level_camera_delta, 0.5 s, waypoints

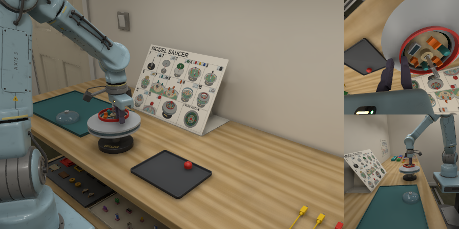R -174 423 927, 1 100 0, -53 1 85, 17. Base. Camera 552, 0 41 91, 100 0 0

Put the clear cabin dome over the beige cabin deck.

R498480502501500499500 B500500500
